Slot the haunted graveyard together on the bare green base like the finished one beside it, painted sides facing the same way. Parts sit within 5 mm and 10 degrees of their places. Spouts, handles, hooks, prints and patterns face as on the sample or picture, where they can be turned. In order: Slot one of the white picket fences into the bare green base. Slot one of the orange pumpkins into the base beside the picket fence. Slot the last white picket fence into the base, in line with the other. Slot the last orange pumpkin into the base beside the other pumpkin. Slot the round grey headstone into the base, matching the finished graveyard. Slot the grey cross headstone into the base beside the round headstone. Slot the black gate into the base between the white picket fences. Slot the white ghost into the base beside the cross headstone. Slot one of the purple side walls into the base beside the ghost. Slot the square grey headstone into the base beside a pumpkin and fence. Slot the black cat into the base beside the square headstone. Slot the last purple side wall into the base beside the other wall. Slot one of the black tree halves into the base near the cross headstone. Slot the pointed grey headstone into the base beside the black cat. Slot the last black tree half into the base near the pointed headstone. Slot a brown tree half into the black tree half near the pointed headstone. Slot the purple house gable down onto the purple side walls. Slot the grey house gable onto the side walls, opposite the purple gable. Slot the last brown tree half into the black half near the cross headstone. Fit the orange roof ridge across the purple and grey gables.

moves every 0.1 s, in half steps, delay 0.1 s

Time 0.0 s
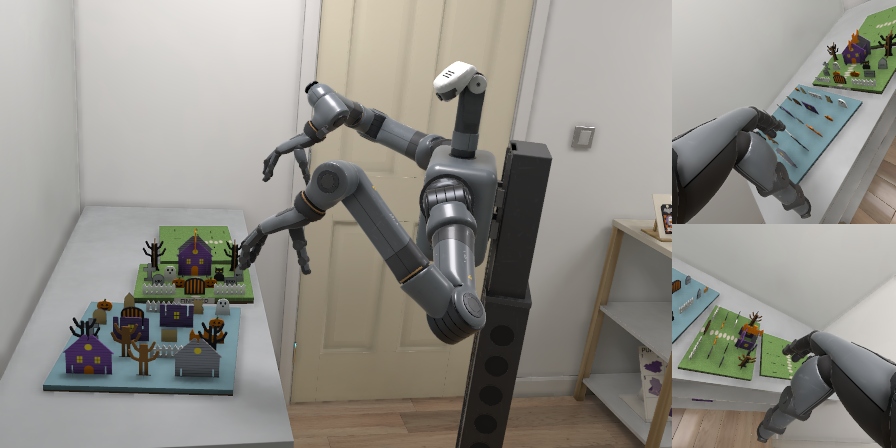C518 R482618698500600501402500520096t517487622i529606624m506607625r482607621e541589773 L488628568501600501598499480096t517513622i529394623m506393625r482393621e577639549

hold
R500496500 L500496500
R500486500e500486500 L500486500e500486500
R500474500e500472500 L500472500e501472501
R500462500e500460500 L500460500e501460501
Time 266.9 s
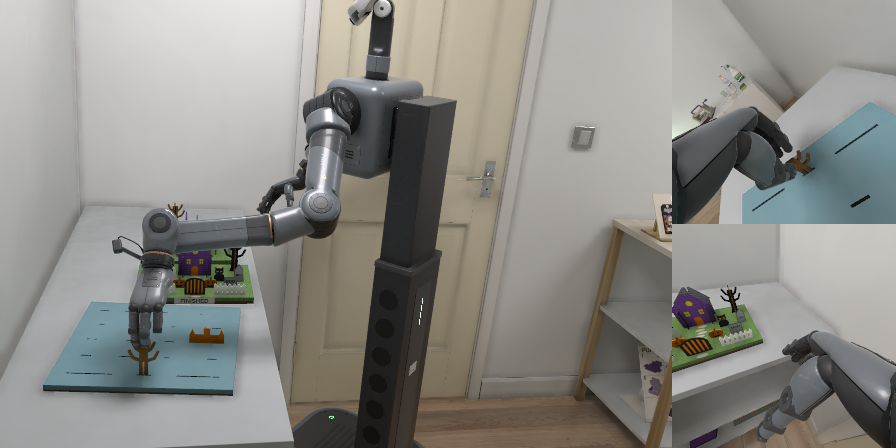C518 R470671789482585451413510549096t517487622i529606623m506607625r482607621e571590835 L426667549502600497492503600014t517470623i525440624m506438624r487460567e506614614

L501522501t500497500i500504500m500505500
L501514501t500497500i500504500m500505500
Lt500496500i500504500m500505500
Lt500496500i500504500m500505500
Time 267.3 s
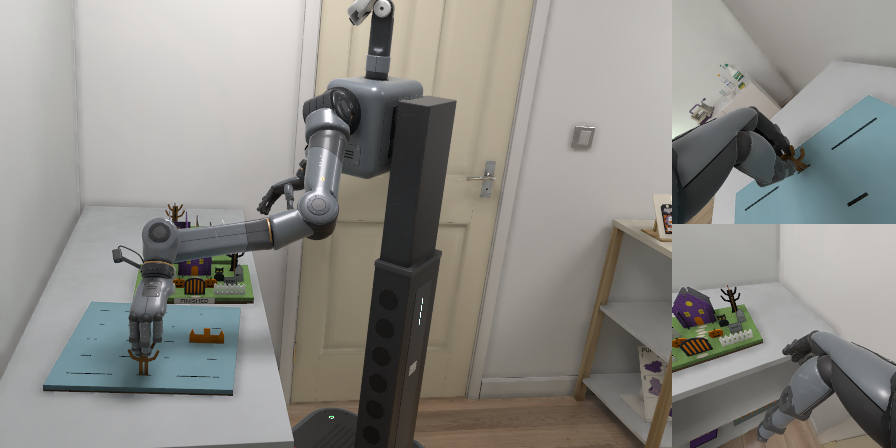C518 R470671789482585451413510549096t517487622i529606623m506607625r482607621e571590835 L426671550502600497492504600005t517466623i524444624m506444625r487460567e505615615

Lt500496500i500504500m500505500
L500500500t500499500i500502500m500501500
Lt501490496i500504498m500504497r500500499
Lt503479491i499509495m500509494r500500497
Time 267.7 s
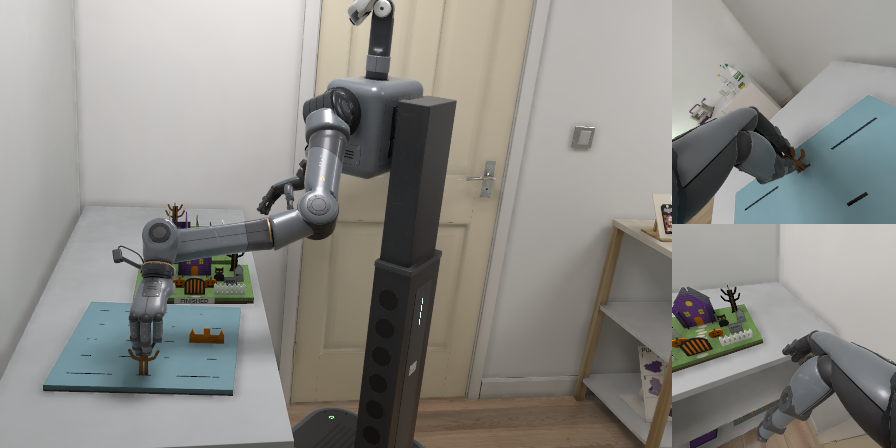C518 R470671789482585451413510549096t517487622i529606623m506607625r482607621e571590835 L426671550502600496492504600001t517464624i524447625m506447625r487460567e505615615

Lt504472487i499513493m500513492
Li499514494m500512493r500500497
L500498500r500500497
L500488500r500500497
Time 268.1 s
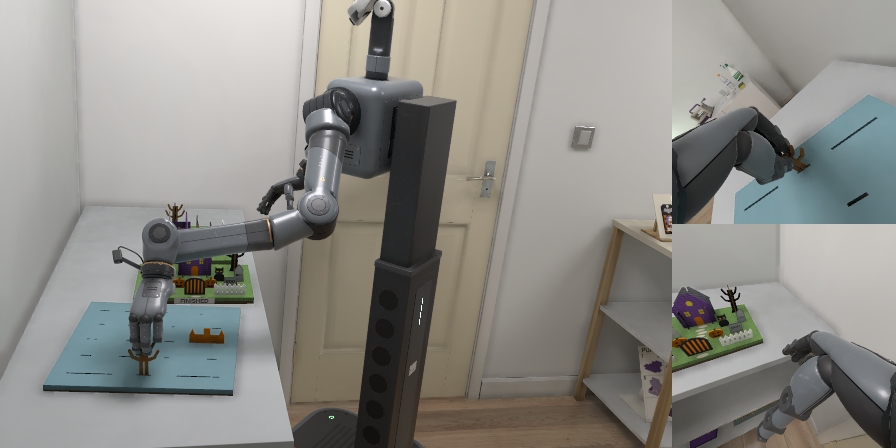C518 R470671789482585451413510549096t517487622i529606623m506607625r482607621e571590835 L426672550502600497492504600000t517461622i524447624m506448624r487460563e505615615

L497474503r500500497
L492454514500502500500e507488490
L482442527500506500500t504475489r500499497e506486489
L468444544500516500500e504490493
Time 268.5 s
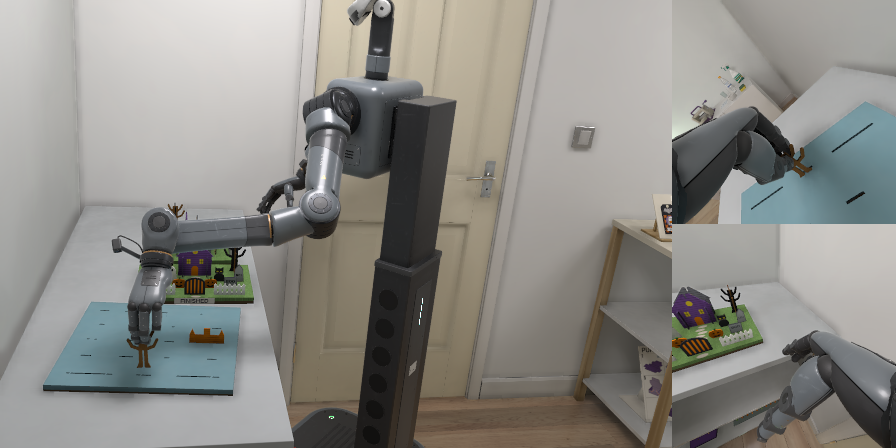C518 R470671789482585451413510549096t517487622i529606623m506607625r482607621e571590835 L425664552501600496493504600000t517461622i524447624m506448624r487460560e506614614

L458456559500528500500e504494496
L453470564500534500500r500499499e507496496
L456478561500536500500e504494496
L458482557500538500500e504494496
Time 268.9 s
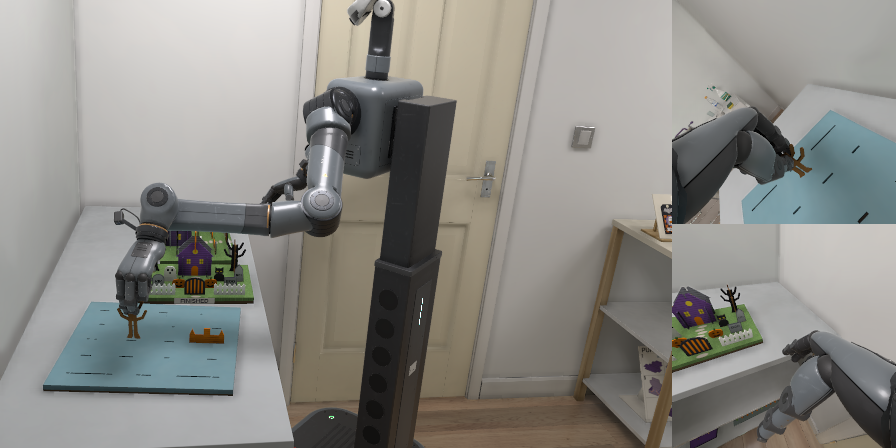C518 R470671789483585451413511549096t517487622i529606623m506607625r482607621e571590835 L416656564500600496514504599000t517461622i524447624m506448624r487458557e507613613

L458484557500538500500i499515493r500499499e501494496
L459488558500536500500e497494494
L456488558500536500500e497492494
L458488557501538501500e494492494
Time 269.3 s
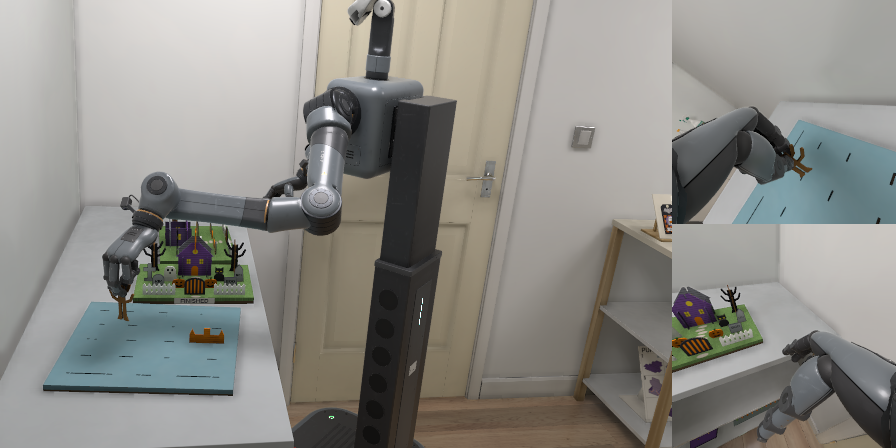C518 R470671789482585451413510549096t517487622i529606623m506607625r482607621e571590835 L406653576499600495541504591000t517461622i524447624m506448624r486457556e507611612

L458490559501538501500e492492494
L458490557499536501500
L458490557499536501500
L459490558501538501500
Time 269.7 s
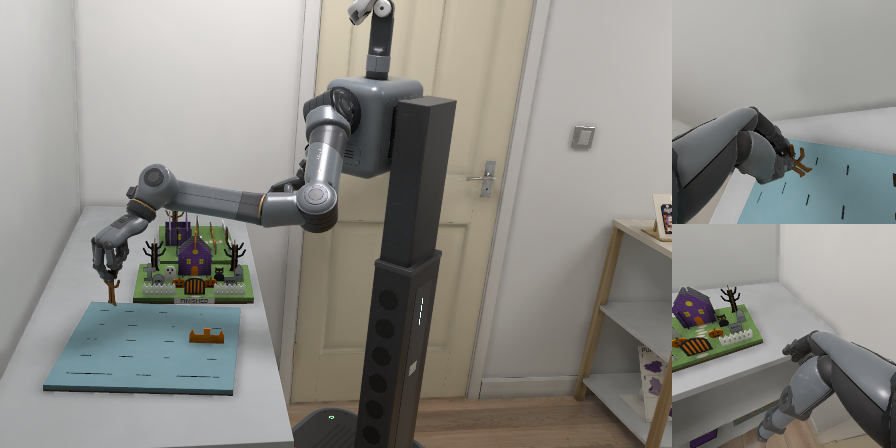C518 R470671789482585451413510549096t517487622i529606623m506607625r482607621e571590835 L397650589498600495565505576000t517461622i524447624m506448624r486457556e505609611

L460488559501538501500
L463490562500536500500
L466490562500536500500e482484490
L470488564501538501500
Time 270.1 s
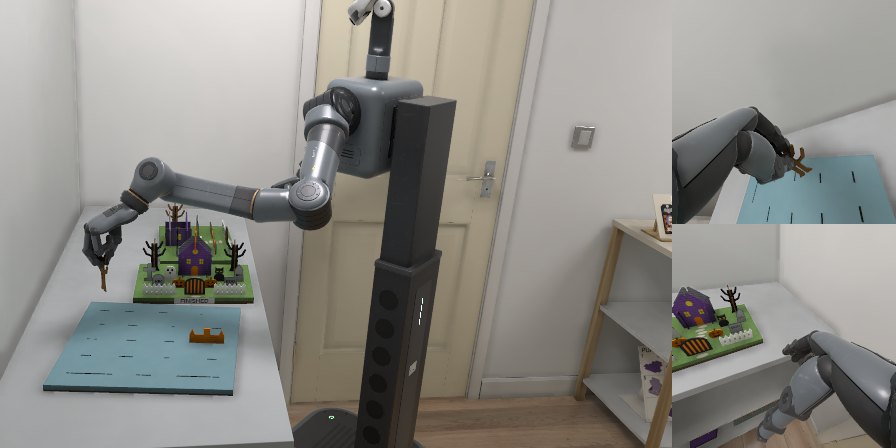C518 R470671789482585451413510549096t517487622i529606623m506607625r482607621e571590835 L388648602496600496583505555000t517461622i524447624m506448624r486457556e501608610

L475488565501538501500
L477490568500536500500
L482490569500536500500
L486488571501538501500
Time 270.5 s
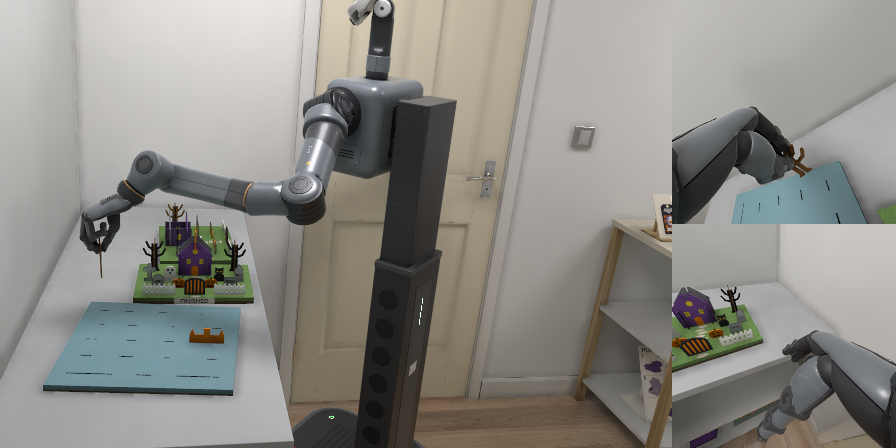C518 R470671789482585451413510549096t517487622i529606623m506607625r482607621e571590835 L382646616495600498595505530000t517461622i524447624m506448624r486457556e497605608

L489488571501538501500
L494488571500536500500
L500488571500536500500
L506490571501538501500
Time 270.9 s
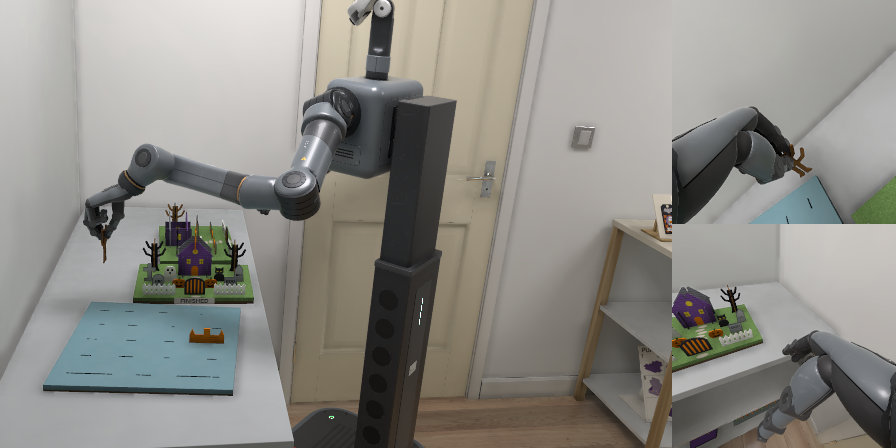C518 R470671789482585451413510549096t517487622i529606623m506607625r482607621e571590835 L380644632494600499600506502000t517461622i524447624m506448624r486457556e494602607

L509490571501538501500
L513492569501536499500e489478492
L516490569501536499500
L520492568500538500500
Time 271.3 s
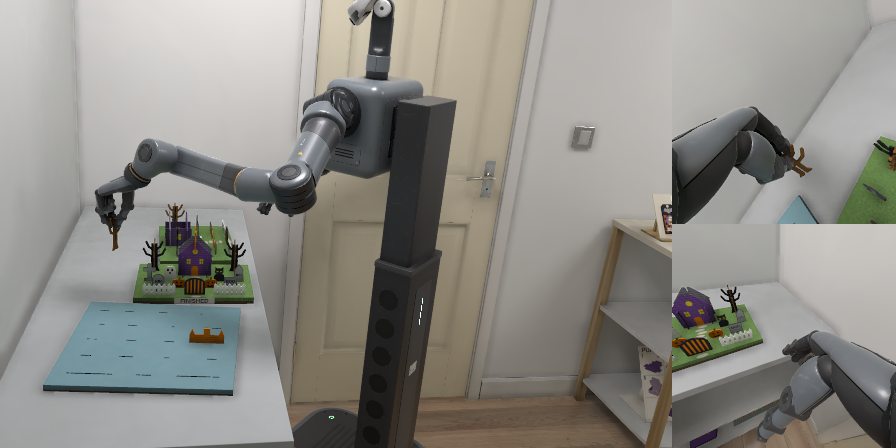C518 R470671789482585451413510549096t517487622i529606623m506607625r482607621e571590835 L382642648494600501596506474000t517461622i524447624m506448624r486457556e491598606

L524492566501538501500
L527490566503536500500
L527490566501536499500
L528490565500538500500
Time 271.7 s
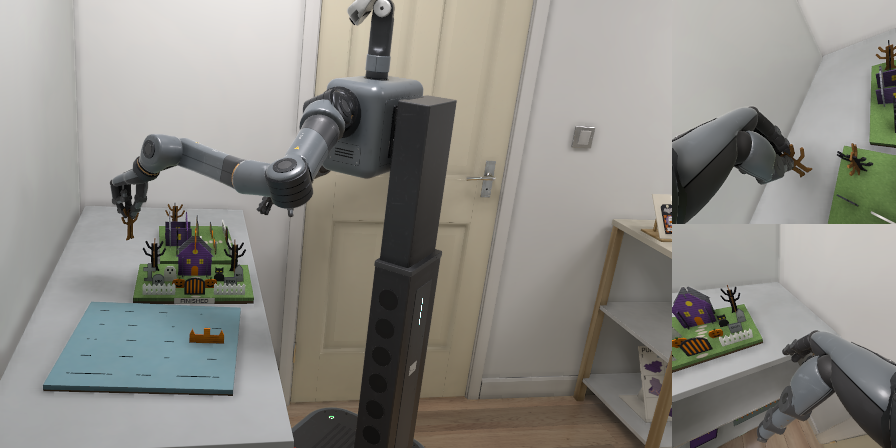C518 R470671789482585451413510549096t517487622i529606623m506607625r482607621e571590835 L387640662494600504586507449000t517461622i524447624m506448624r486457556e489595604

L528492565500538500500
L528492565500536500500
L527490566501536499500
L528492565501538499500
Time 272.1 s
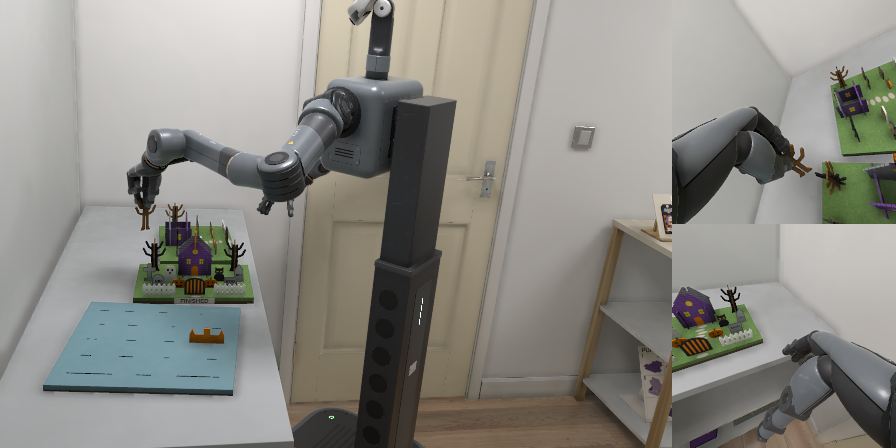C518 R470671789482585451413510549096t517487622i529606623m506607625r482607621e571590835 L393638675495600504570507429000t517461622i524447624m506448624r486457556e485592604

L528494565501538501500m500511495
L528496565501536501500
L527498566501536499500
L528504568501538499500
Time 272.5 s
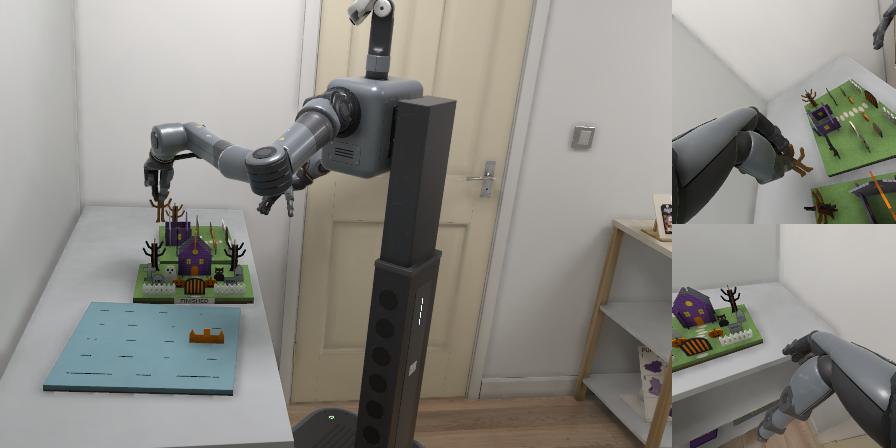C518 R470671789482585451413510549096t517487622i529606623m506607625r482607621e571590835 L400637691497600506545507411000t517461622i524447624m506448624r486457556e478590606

L528512568500536500500
L527528564500524500500
L523540554501514499500
L514538531
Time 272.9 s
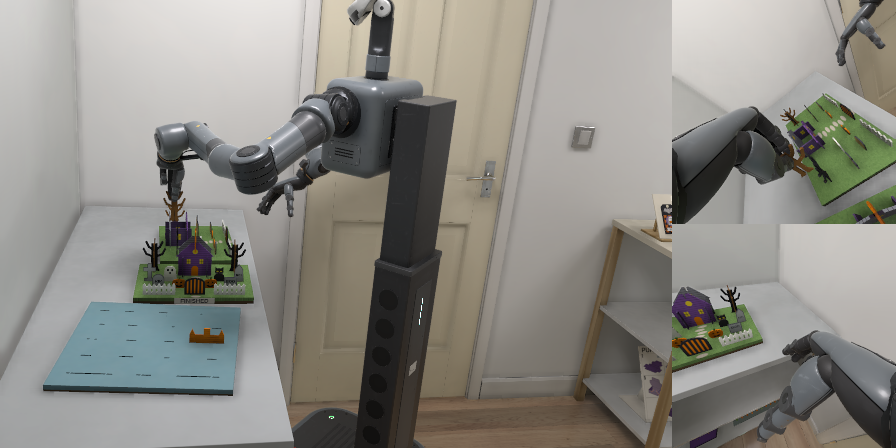C518 R470671789482585451414510549096t517487622i529606623m506607625r482607621e571590835 L405641706499600507524507403000t517461622i524447624m506448624r486457556e469591611

L506528511
L501516501
hold
hold
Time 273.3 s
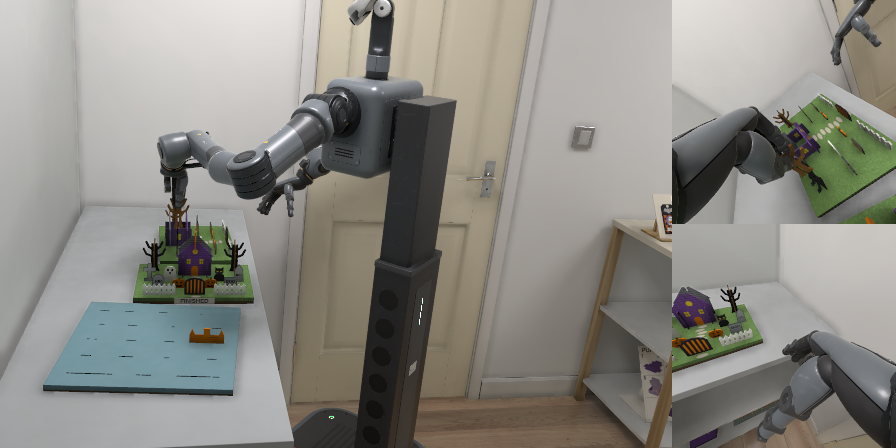C518 R470671789482585451413510549096t517487622i529606623m506607625r482607621e571590835 L407646709499600507522507403000t517461622i524447624m506448624r486457556e468595614

hold
L500500500
L499502499501502501500
L496506499503502503500
L497508500
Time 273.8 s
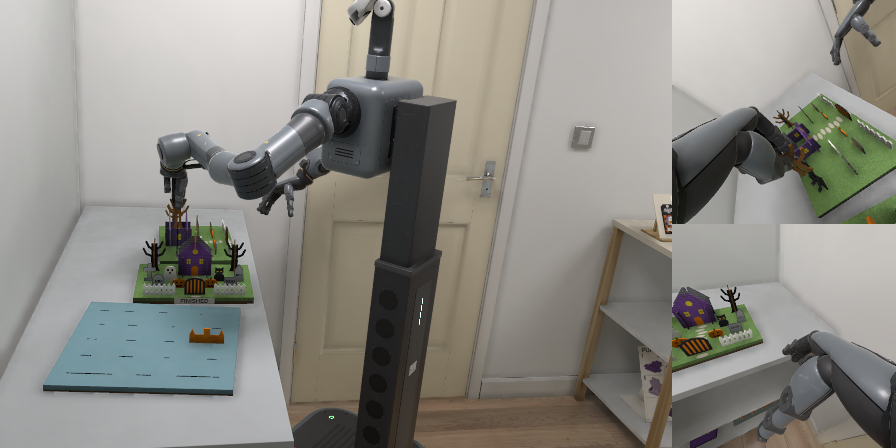C518 R470671789482585451413510549096t517487622i529606623m506607625r482607621e571590835 L406646709499600508522508403000t517461622i524447624m506448624r486457556e468595613

L500508500501500501500
L500508500t503476489i499516492m500512493
L500510500
L500510500
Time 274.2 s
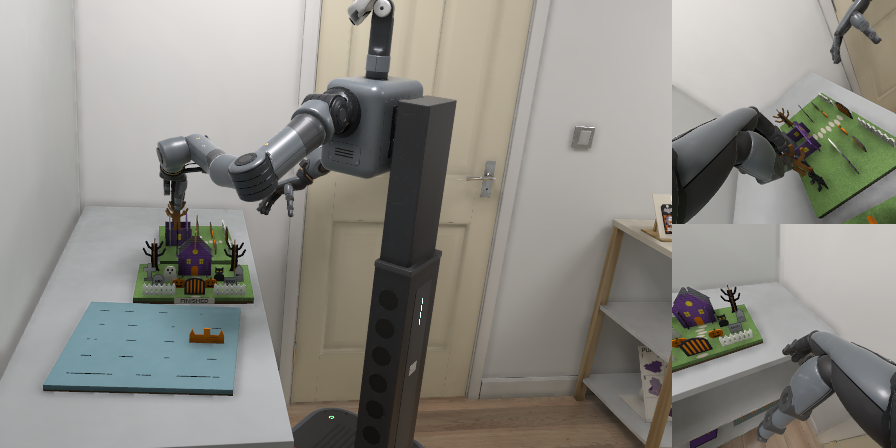C518 R470671789482585451413510549096t517487622i529606623m506607625r482607621e571590835 L406649709497600509521510403000t517461622i524448624m506448624r486457556e469596614

L500512500
L500516500
L500518500
L500516500
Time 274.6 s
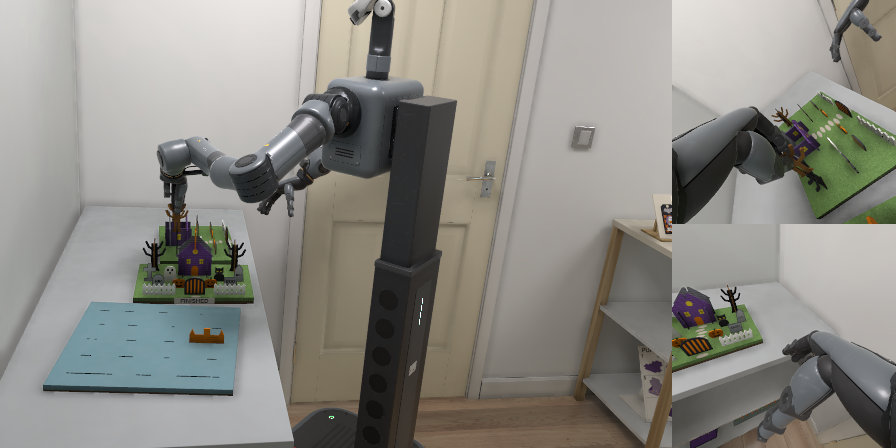C518 R470671789482585451413510549096t517487622i529606623m506607625r482607621e571590835 L406651709497600509521510403000t516461622i524448624m506448624r486457556e469597614

L500516500
L501516499
L501516499
L501516499
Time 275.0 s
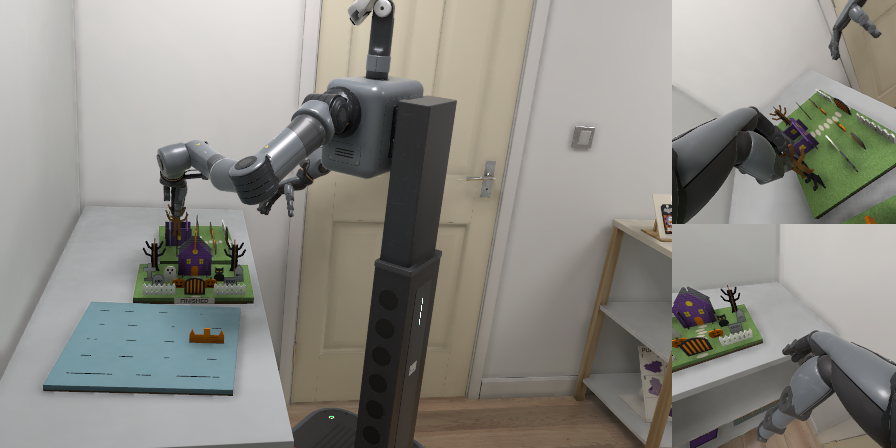C518 R470671789482585451413510549096t517487622i529606623m506607625r482607621e571590835 L406653709497600509521510403000t516461622i524448624m506448624r486457556e469598614

L499516499
L499516499
L500514500
L500514500
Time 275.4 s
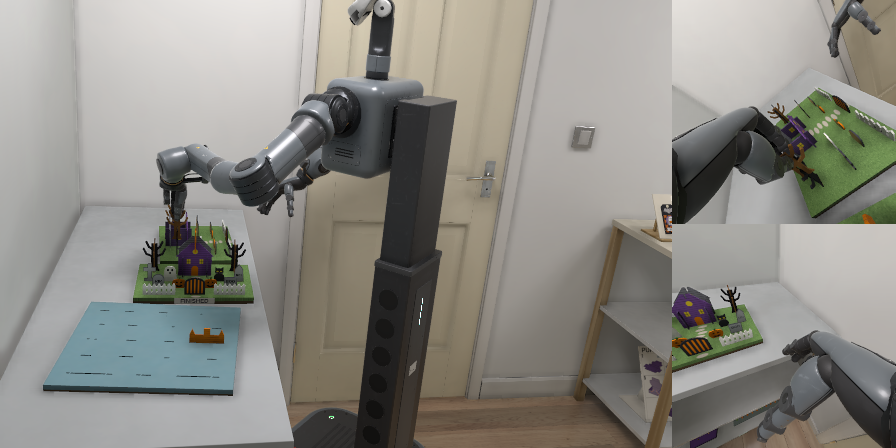C518 R470671789482585451413510549096t517487622i529606623m506607625r482607621e571590835 L406656709497600509521510403000t516461622i524448624m506448624r486457556e469599615

L501516499
L501516499
L501516499
L500516500
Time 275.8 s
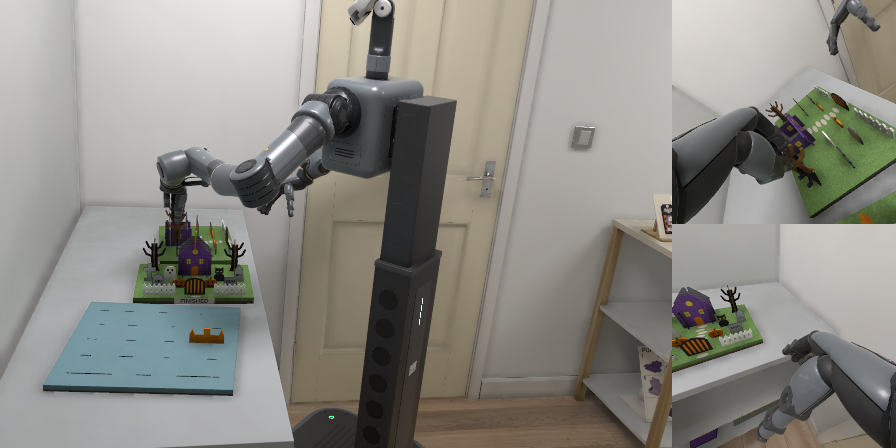C518 R470671789482585451413510549096t517487622i529606623m506607625r482607621e571590835 L406658709497600509521510403000t516461622i524448624m506448624r486457556e469600615

L500516500
L499514499
L500512497
hold
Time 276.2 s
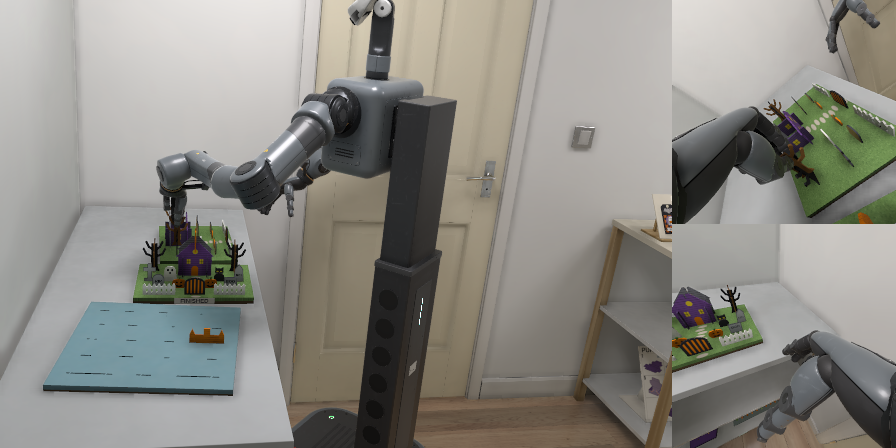C518 R470671789482585451413510549096t517487622i529606623m506607625r482607621e571590835 L406660709497600509521510403000t516461622i524448624m506448624r486457556e469601616

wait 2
Lt502487496i499508497m500506497
L500506500t500499500i500501500m500501500
Lt500501500i500499500m500499500
L501502499t500501500i500499500m500498500
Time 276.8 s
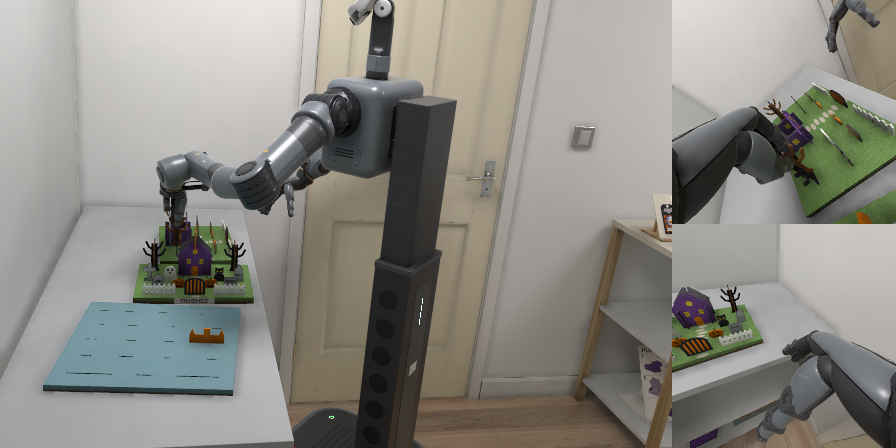C518 R470671789482585451413510549096t517487622i529606623m506607625r482607621e571590835 L406661709497600509521510403000t516462623i524447624m506447624r486457556e469601616

Lt500501499i500498499m500498499
L500498500t500502500i500497500m500497500
L500490500t500509500i501490500m500490500r500501504
L500480500i501490500m500490500r500501505
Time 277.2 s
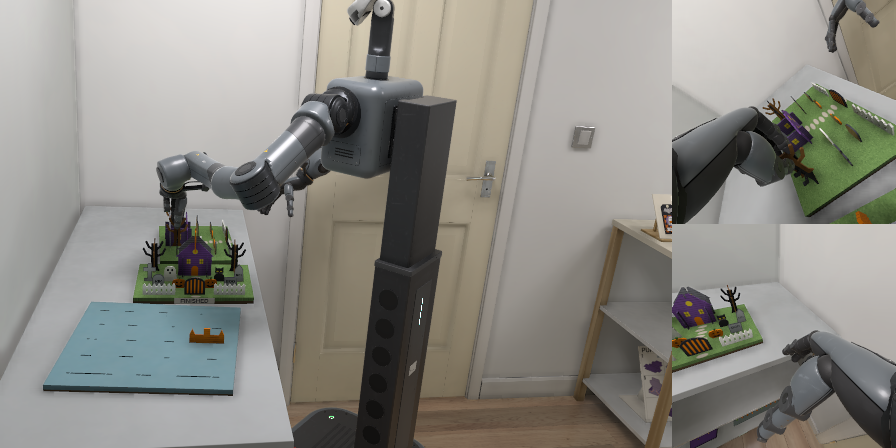C518 R470671789482585451413510549096t517487622i529606623m506607625r482607621e571590835 L406661709497600509521510403003t516464623i524444624m506445624r486457556e470601616

L501474499t500506500i501493500r500501505
L500470500r500501505
L499474507t501500501r500501505
L496478513r500501504
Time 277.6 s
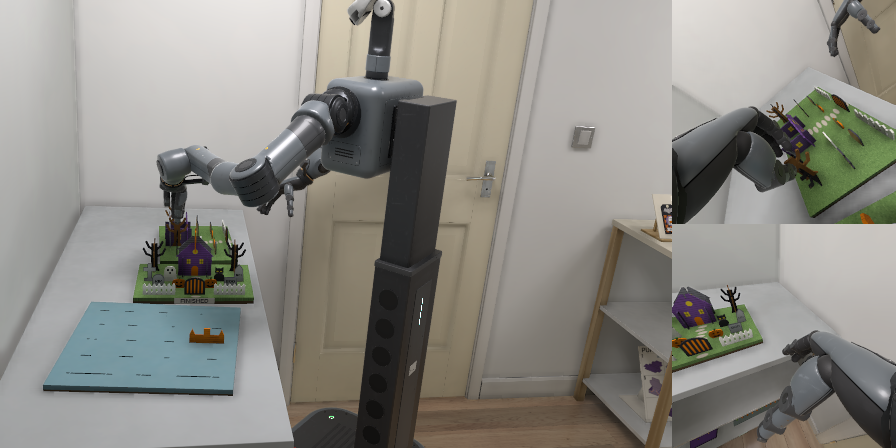C518 R470671789482585451413510549096t517487622i529606623m506607625r482607621e571590835 L406656709497600509521510403020t516472623i525435624m506435624r487459562e469599615

L494488517
L493498518
L496502513
hold
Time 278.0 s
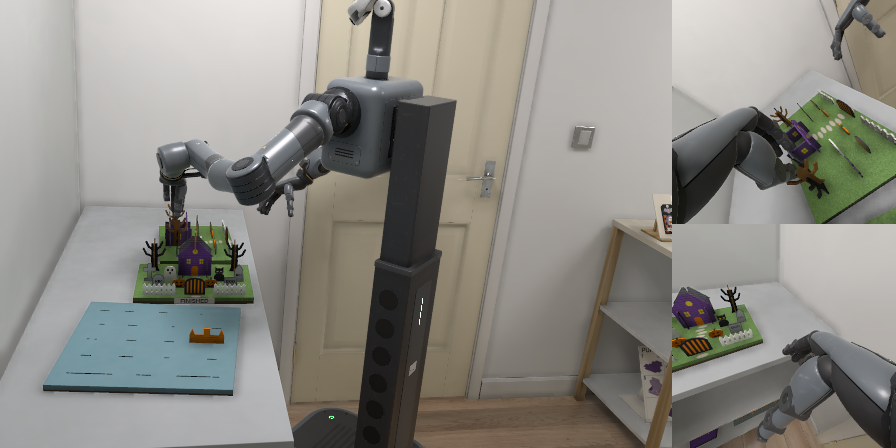C518 R470671789482585451413510549096t517487622i529606623m506607625r482607621e571590835 L405653712497600509521509403020t517472624i525435624m506435624r487460566e467599616

hold
hold
L501502499
L500506500500496500500
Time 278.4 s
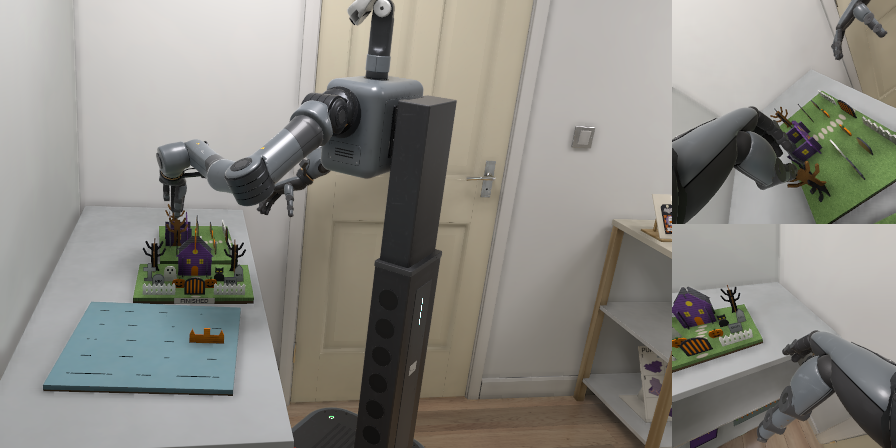C518 R470671789482585451413510549096t517487622i529606623m506607625r482607621e571590835 L405653713497600509521509403020t517472624i525435624m506435624r487460566e466600617

L499508501500494500500
L500508500500496500500
L500510500500496500500
L500512500
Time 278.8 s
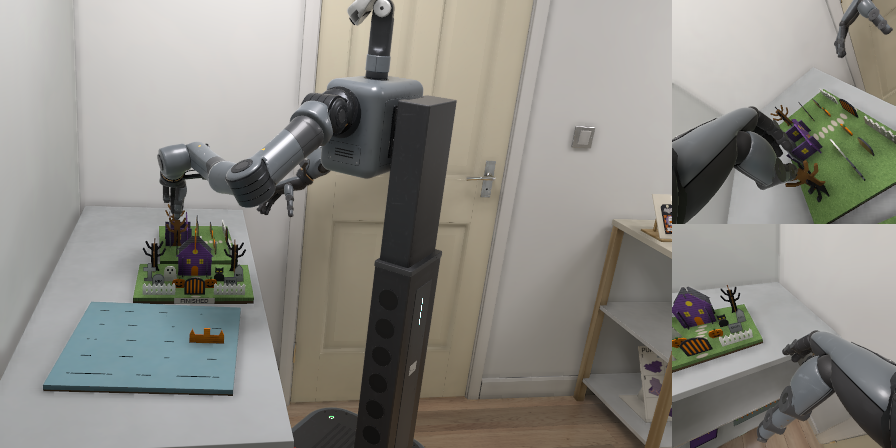C518 R470671789482585451413510549096t517487622i529606623m506607625r482607621e571590835 L405654713497600509524509403020t517472624i525435624m506435624r487460566e467600617

L500512500
L501514499t499501500
L500516500
L500516500t499502500
